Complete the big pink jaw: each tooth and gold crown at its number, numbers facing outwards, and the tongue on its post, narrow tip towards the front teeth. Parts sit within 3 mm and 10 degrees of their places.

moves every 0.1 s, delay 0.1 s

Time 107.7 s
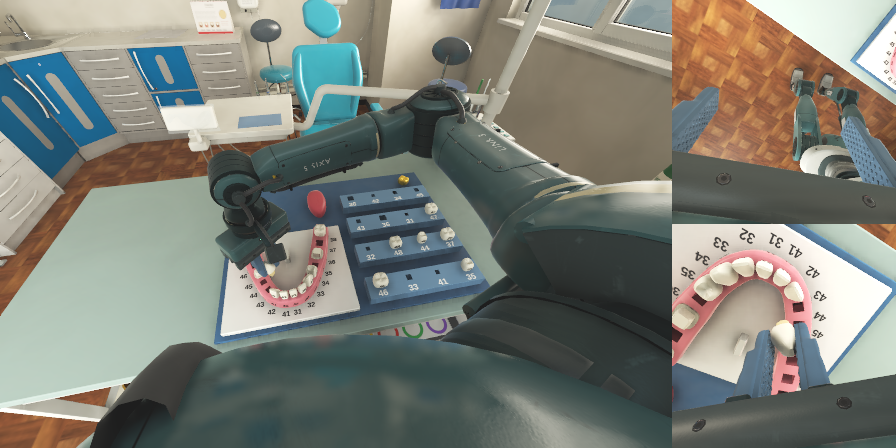C548 R467609313501600501433501426020e536547337 L389521261499600501587500549110e383498193 E470548

R501513500
R501504500
hold
hold
R500501500
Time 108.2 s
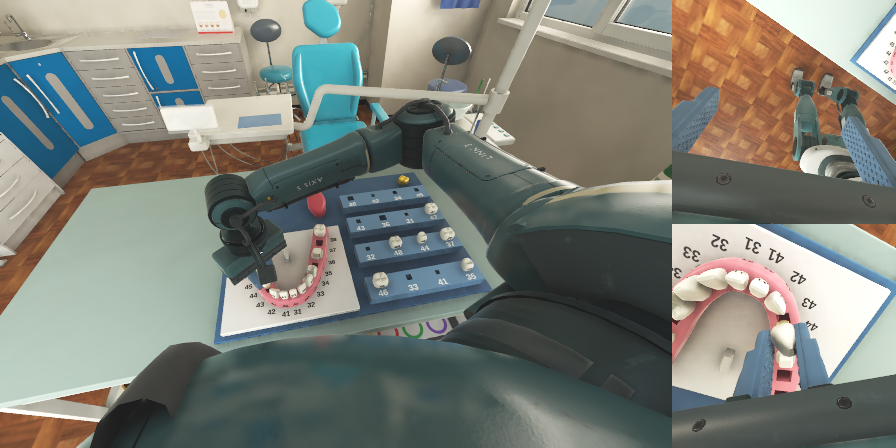C548 R465615312500600500430501428020e535550337 L389521261499600501587500549110e383498193 E470548

R500503500
R500505500
R500506500
R500506500
R500506500
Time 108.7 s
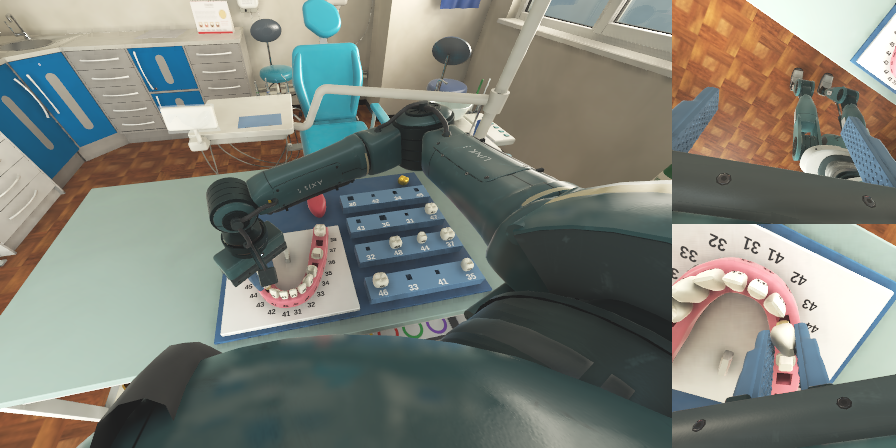C548 R465617312501600501431501428020e534551336 L389521261499600501587500549110e383498193 E470548

R500506500
R500506500
R500506500
R500505500
R500505500
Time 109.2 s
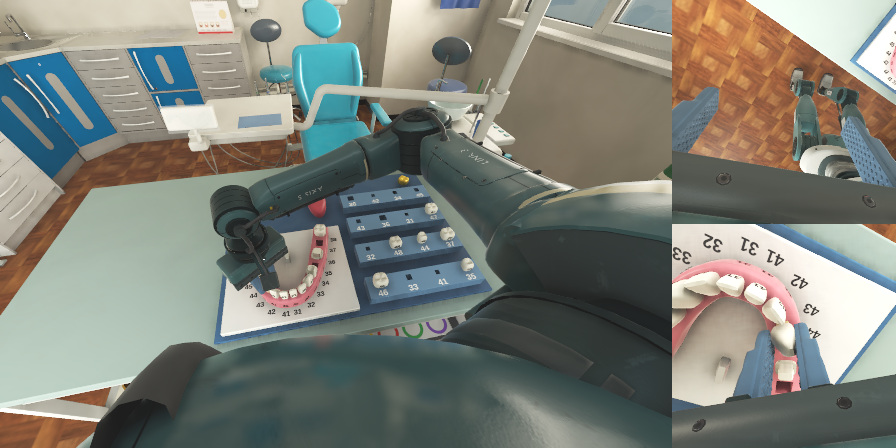C548 R465620312501600500431501428020e534553336 L389521261499600501587500549110e383498193 E470548

R500506500
R500506500
hold
R500501500
hold
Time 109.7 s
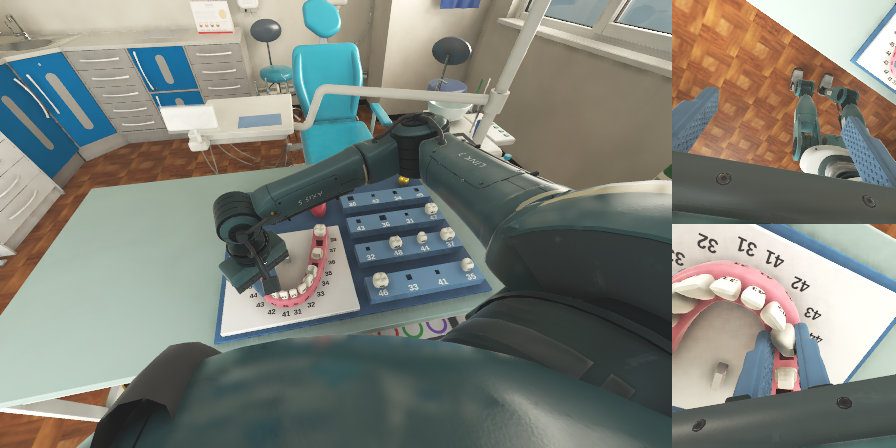C548 R465623312501600501431501428020e534555336 L389521261499600501587500549110e383498193 E470548

hold
R500500500500500500510
R500500500500500500509
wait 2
R500496500
R500486500
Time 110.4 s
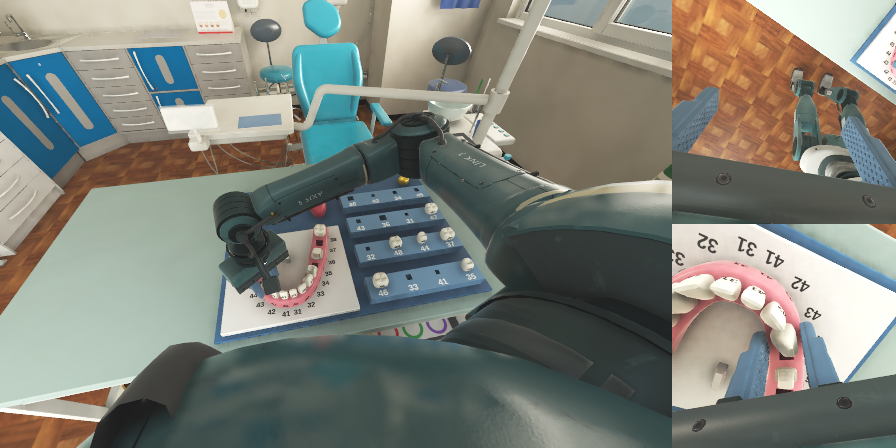C548 R465623312501600501431501428029e534555336 L389521261499600501587500549110e383498193 E470548

R503474504500500500532e504483503
R510466512
R519469522
R530485532
R536496539
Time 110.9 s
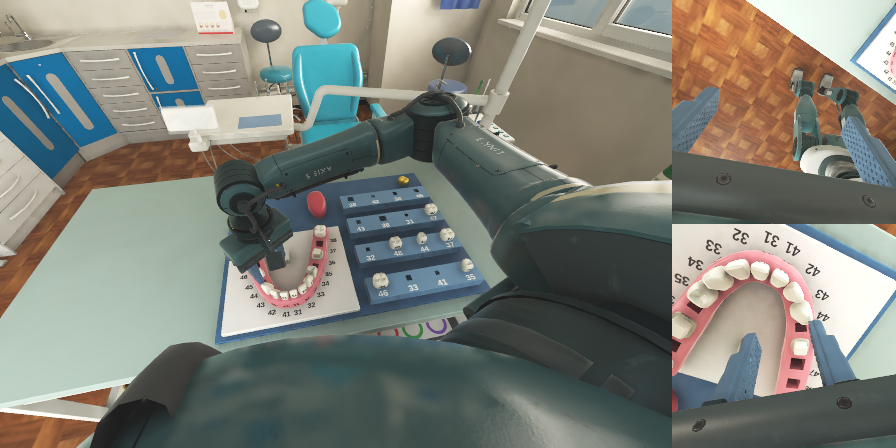C548 R470611317500600501431501428049e541547338 L389522261499600501587500549110e383498193 E470548

R538500541
R537500541
R537501540
R539501542
R539501541
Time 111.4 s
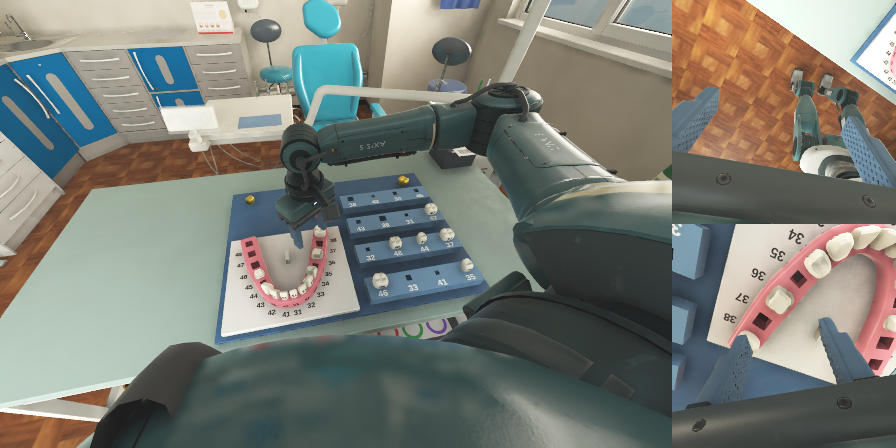C548 R490609338500600500431500428061e564545336 L389521261499600501587500549110e383498193 E470548

R538500540e526495492
R538500541e523494492
R538500542
R538501541501500499500
R538501541
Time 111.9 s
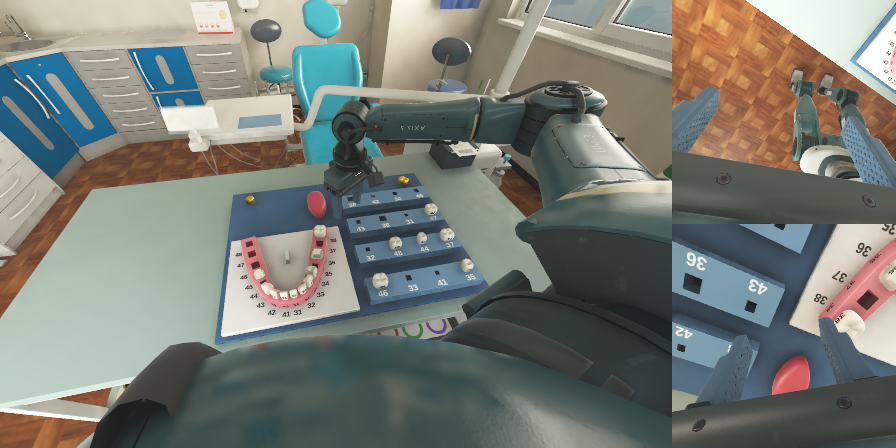C548 R511610360500600500431500428061e579544331 L389522261499600501587500549110e383498193 E470548

R538500541
R537500540
R538500541
R538500541
R538501541
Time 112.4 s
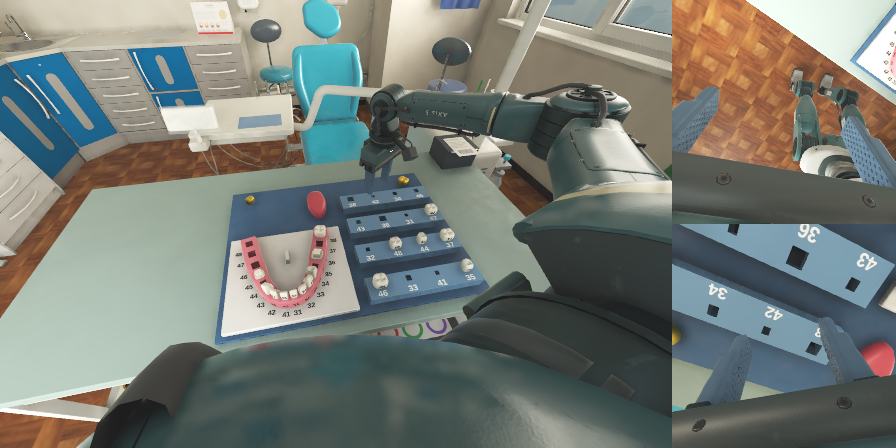C548 R532610382500600500431500428061e584544329 L389522261499600501587500549110e383498193 E470548

R538501540
R536500539
R531500534
R523500525500500499500
R514500516
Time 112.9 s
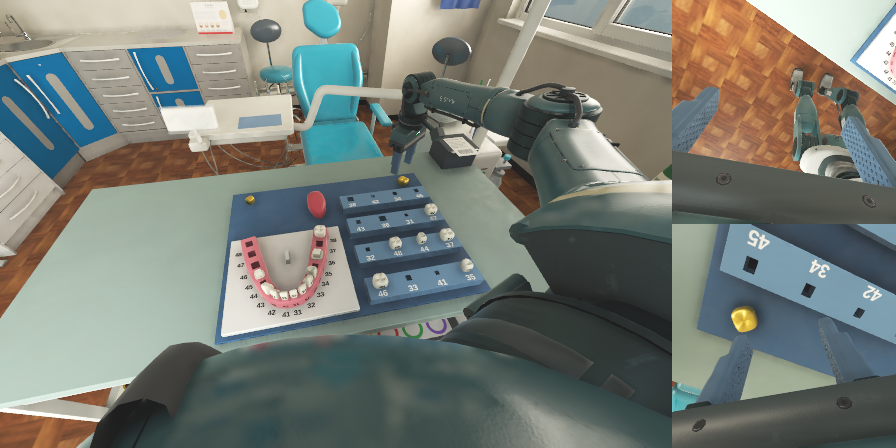C548 R552610402500600500431500428061e577546332 L389522261499600501587500549110e383498193 E470548

hold
hold
R500500500
hold
hold
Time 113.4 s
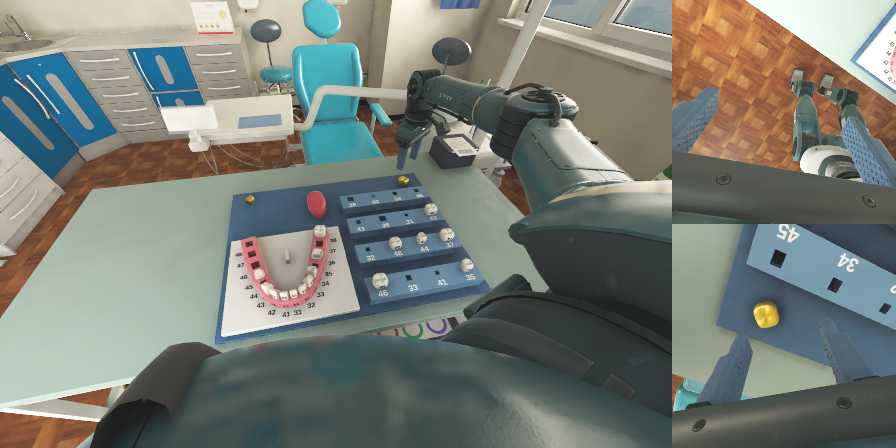C548 R556610406500600500430500428061e572546334 L389522261499600501587500549110e383498193 E470548

R502500499 B499499502
R505500498500501500500 B499498505
R507500498500502500500 B498497508
R509500497500502500500 B497497511
R511500496500503500500 B496496513
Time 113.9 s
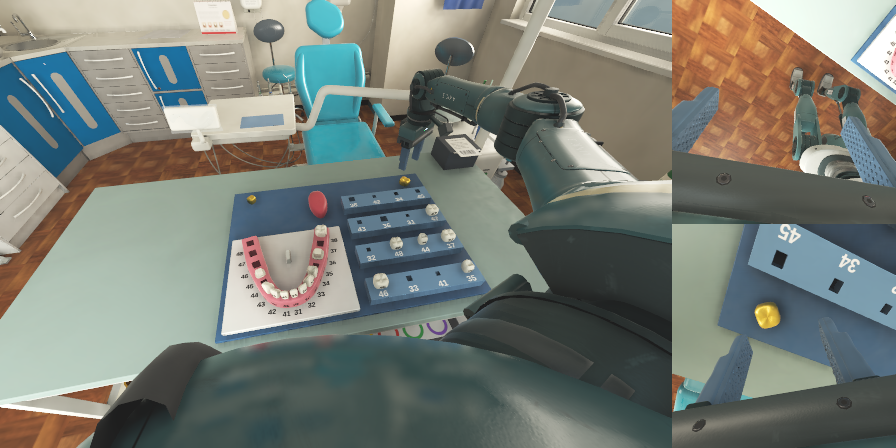C548 R558610406501600500429500429061e574546333 L389522261499600501587500549110e383498193 E470548

R514500494500503500500 B496495515
R515500494500503500500 B496494517
R516500494500504500500 B495493519
R517500493500504500500 B495493520
R519500491500504500500 B495493522
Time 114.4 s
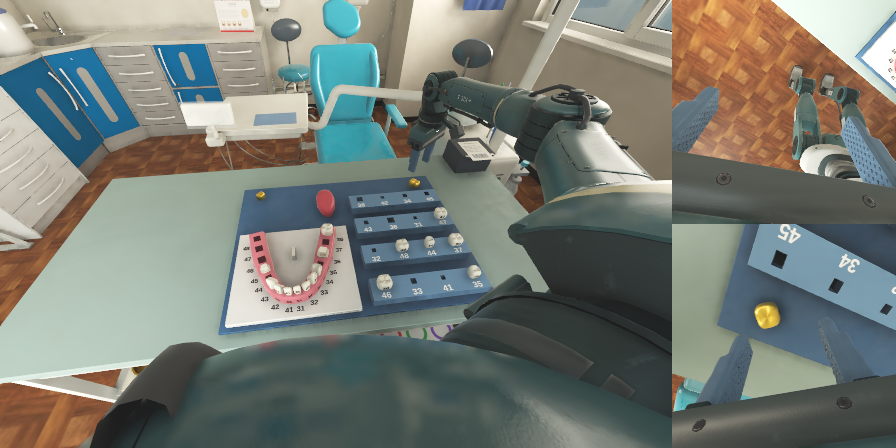C548 R565610403501600500425501434061e581546330 L389522261499600501587500549110e383498192 E470548

R519499491500505500500 B495493523
R518499491500505500500 B494492523
R519500491500505500500 B494492523
R519500490500504500500 B494492522
R518500490500504500500 B494493522
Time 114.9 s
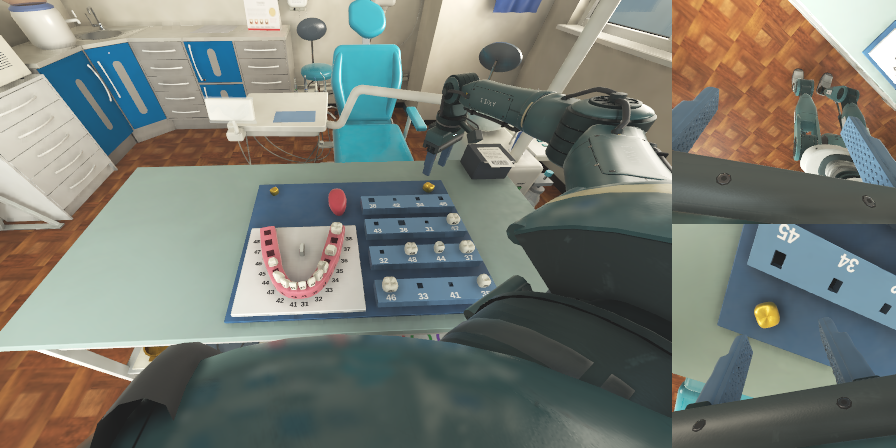C548 R575610398501600500420501440061e590545325 L389522261499600501587500549110e383498193 E470548

R517500491500504500500 B494493521
R515500491500504500500 B495493520
R514500491500504500500 B496493519
R513500492500503500500 B496495517
R512500493500503500500 B496495515
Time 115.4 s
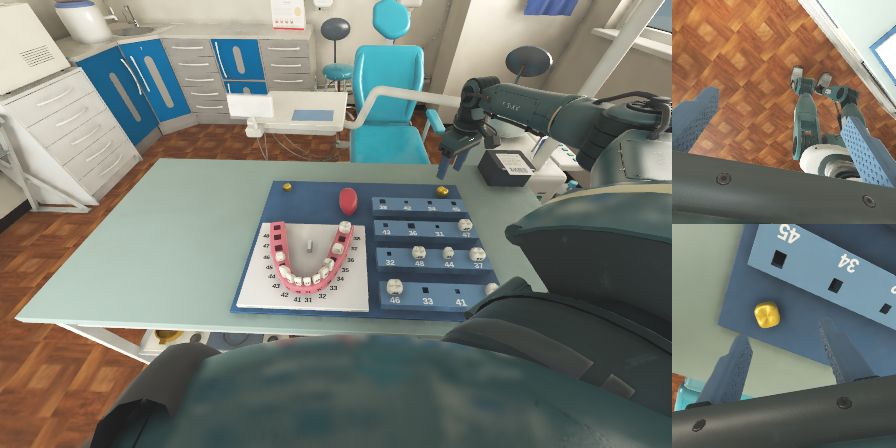C548 R584610392501600500416501447061e597544320 L389522261499600501587500549110e383498193 E470548

R509500493500503500500 B497496512
R507500495 B498497509
R505500497500501500500 B498498507
R503500498 B499498505
hold
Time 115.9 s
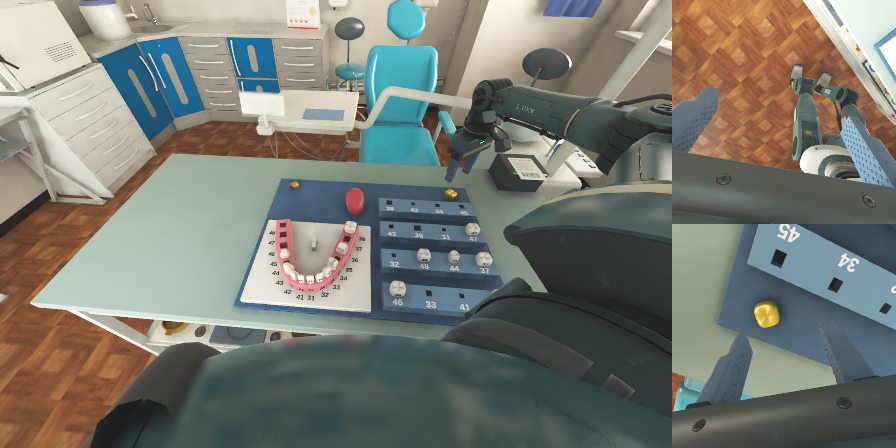C548 R588610389501600500413501450061e601544316 L389522261499600501587500549110e383498192 E470548

hold
hold
hold
hold
hold
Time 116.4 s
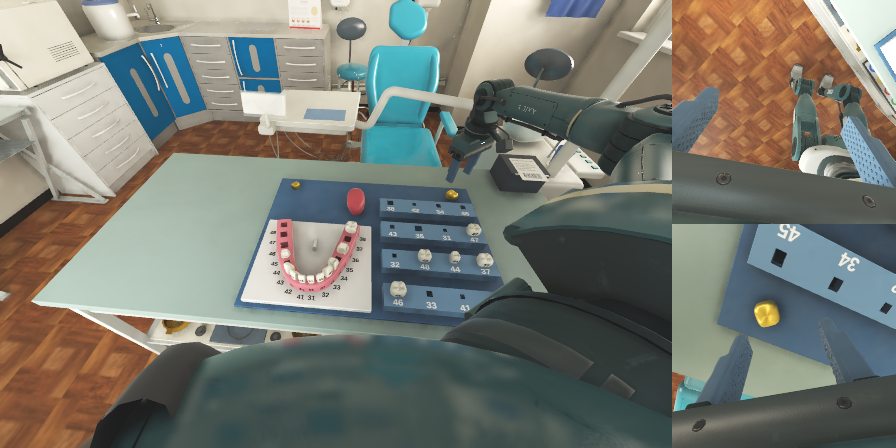C548 R589610389501600500413501450061e601544316 L389522261499600501587500549110e383498193 E470548

R501502501
R506509505500499500500
R511518509500497500500
R512522510500496501500
R511520509500497501500
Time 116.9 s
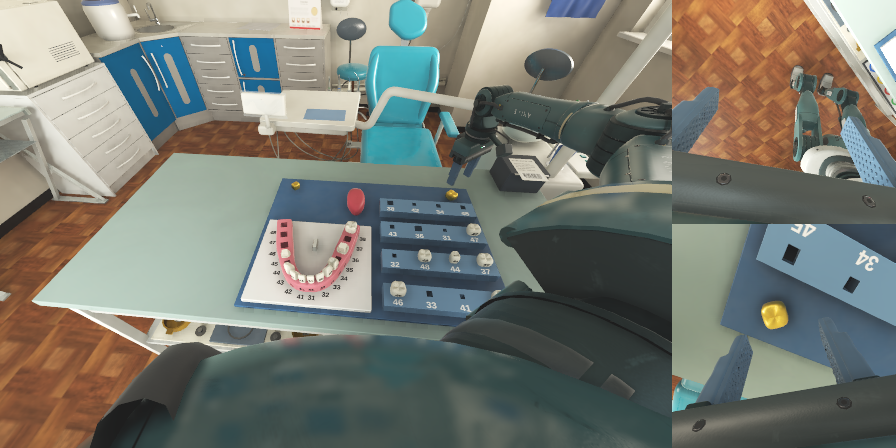C548 R592615391500600500415501448061e599545318 L389522261499600501587500549110e383498193 E470548

R507512506
hold
hold
hold
R499508501499499500485
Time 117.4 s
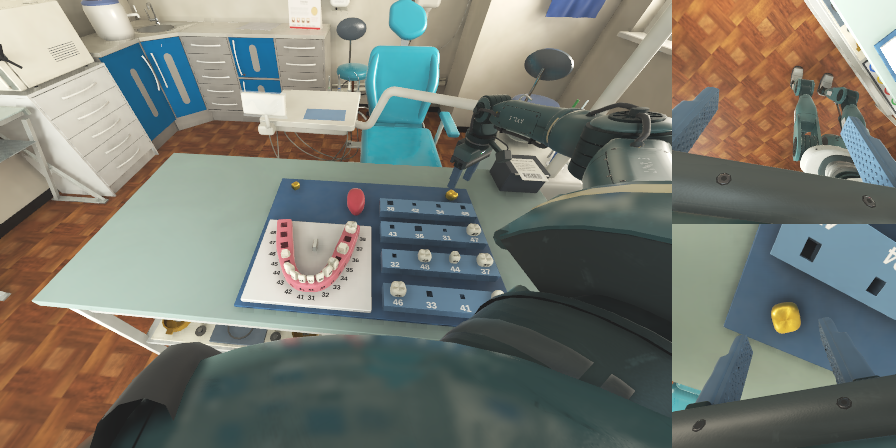C548 R594619394500600500416500446061e596548321 L389522261499600501587500549110e383498193 E470548

R497517502
R497524502500499500500
R499526501
R501522499
R500515499
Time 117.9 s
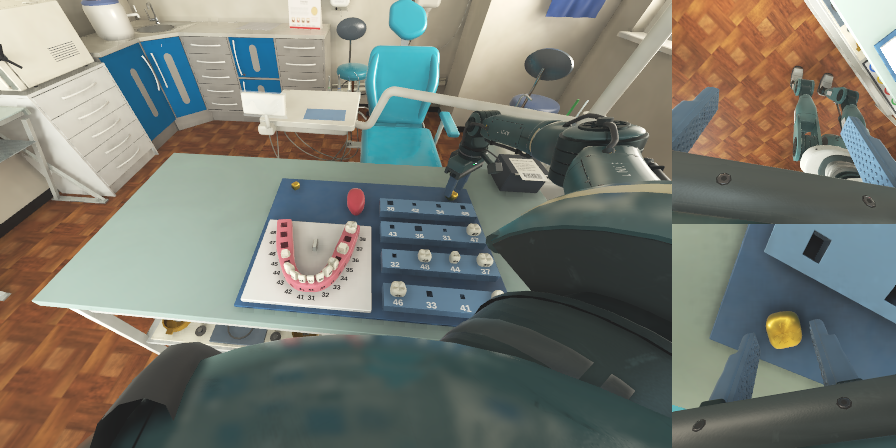C548 R593630394500600500416500445046e592552323 L389522261499600501587500549110e383498193 E470548

R500508500
hold
hold
hold
R500499500500500500475
hold
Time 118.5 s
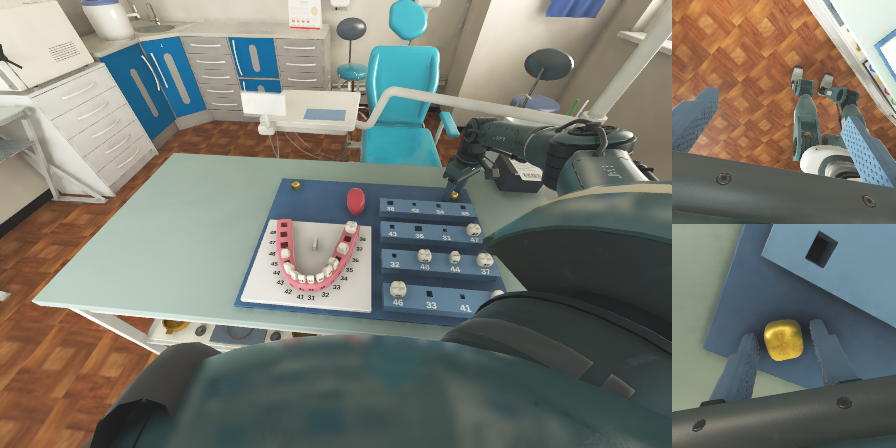C548 R594633394500600500416500445046e591554323 L389522261499600501587500549110e383498193 E470548

R500500500
hold
hold
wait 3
R500490500
R500478501
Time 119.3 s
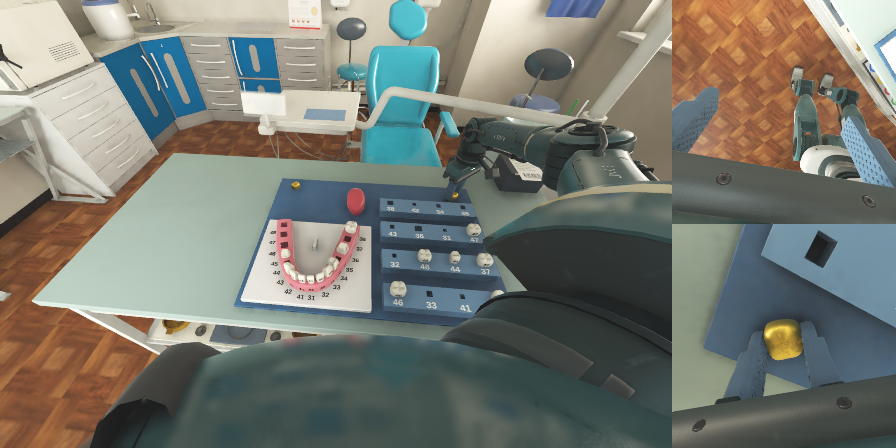C548 R594633394499600500416500445030e591554323 L389522261499600501587500549110e383498193 E470548

R500463500500503500500
R496453498500506500500
R484456490500509500500
R471467482500512500500
R462483475500513500500
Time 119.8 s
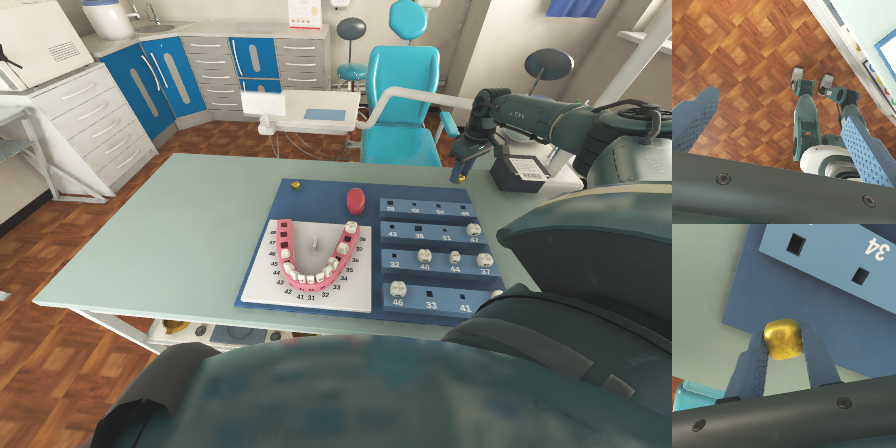C548 R591614392500600500412500452030e598546319 L389522261499600501587500549110e383498193 E470548

R457494471499514500500
R454499469499514501500
R454501469500514501500
R453501469500514501500
R454500469499513501500
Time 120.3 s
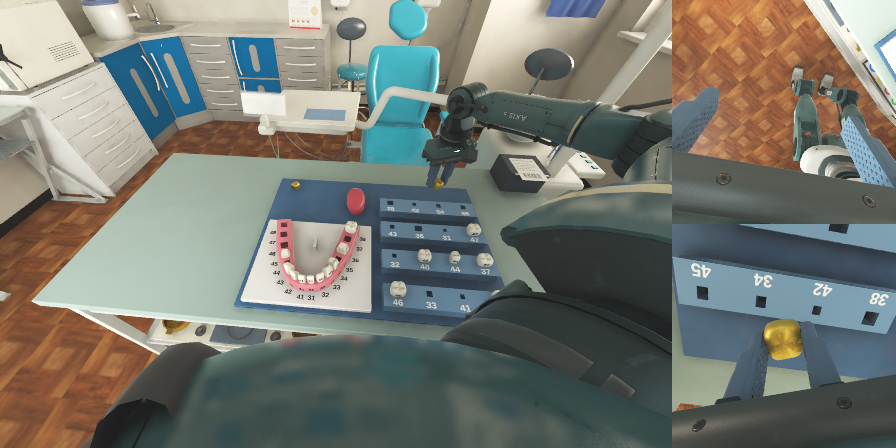C548 R568609377500600501403501476030e604543313 L389522261499600501587500549110e383498193 E470548

R454500469499513500500e495499506
R453500469499514500500e492497509
R452499469500514501500e488501511
R454499469500514501500e487503512
R455500469499514500500
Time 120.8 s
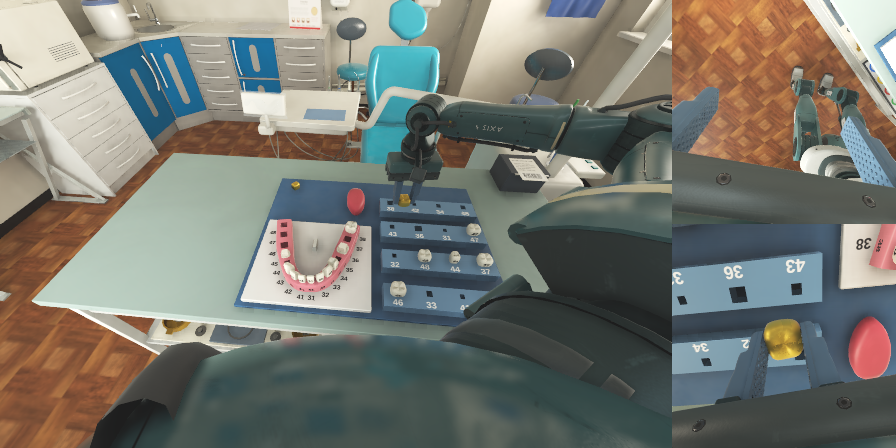C548 R542609361500600500400500501030e601543316 L389522261499600501587500549110e383498193 E470548

R453500469499514500500
R454499469500514500500
R455500469500514500500
R458506471500514500500
R463512474499512500500e470506516
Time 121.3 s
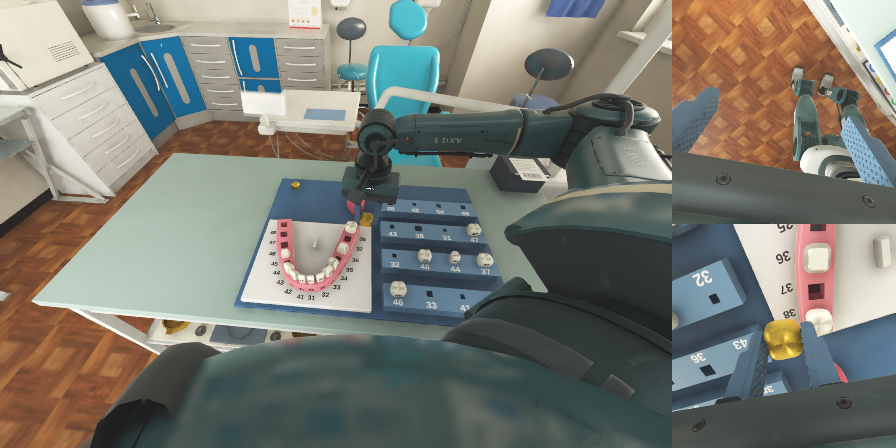C548 R517609344501600500404501526030e589546326 L389522261499600501587500549110e383498193 E470548

R477517484500507501500
R491519494500503501500
R499513499
hold
hold
